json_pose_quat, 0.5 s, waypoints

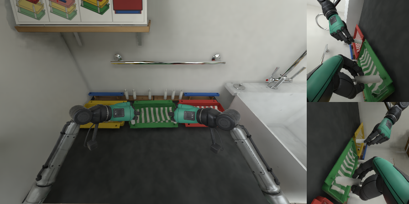R 491 -116 115, 71 3 -70, 1 100 6, 14, tips 14 31 125, 24 59 126, 6 60 125, -10 43 56, -22 42 51. L 491 106 116, 65 -9 -76, 0 99 -12, 12, tips 14 -31 124, 26 -59 125, 7 -58 125, -10 -43 56, -22 -42 51. Base. Head 0 33. Camera 167 0 511, 73 0 -69, 0 -100 0
{"right": {"position": [0.491, -0.116, 0.115], "rotation": [0.385, 0.016, 0.922, 0.026], "gripper": 0.014, "thumb": [0.014, 0.031, 0.125], "index": [0.024, 0.059, 0.126], "middle": [0.006, 0.060, 0.125], "ring": [-0.010, 0.043, 0.056], "little": [-0.022, 0.042, 0.051]}, "left": {"position": [0.491, 0.106, 0.116], "rotation": [0.343, -0.022, 0.938, -0.054], "gripper": 0.012, "thumb": [0.014, -0.031, 0.124], "index": [0.026, -0.059, 0.125], "middle": [0.007, -0.058, 0.125], "ring": [-0.010, -0.043, 0.056], "little": [-0.022, -0.042, 0.051]}, "base": [0.000, 0.000, 0.000], "head": [0.001, 0.574]}

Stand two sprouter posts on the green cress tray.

{"right": {"rotation": [0.384, 0.016, 0.923, 0.026], "gripper": 0.001, "thumb": [0.020, 0.057, 0.115], "index": [0.021, 0.044, 0.120], "middle": [0.006, 0.051, 0.120]}, "left": {"position": [0.491, 0.106, 0.114], "gripper": 0.000, "thumb": [0.020, -0.056, 0.115], "index": [0.021, -0.042, 0.118], "middle": [0.006, -0.049, 0.120], "ring": [-0.010, -0.043, 0.057]}, "base": [0.000, 0.000, -0.001]}
